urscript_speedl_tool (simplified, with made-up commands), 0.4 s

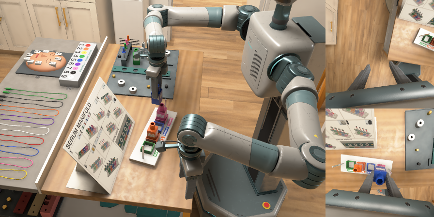R -11 978 1130, 1 100 1, 34 -1 94, 40. L 89 904 594, 0 100 0, -19 0 98, 71. Base. Camera 1181, 1 69 72, 100 -2 0

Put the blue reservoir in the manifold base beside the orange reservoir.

right: speedl(in_tool([-0.031, -0.078, 0.168, 0.00, -0.01, -0.03]), a=5)
right: rq_move(188)
left: speedl(in_tool([0.000, -0.001, 0.000, 0.00, 0.00, 0.00]), a=5)
left: rq_move(114)
set_base([0.000, 0.000, 0.000])
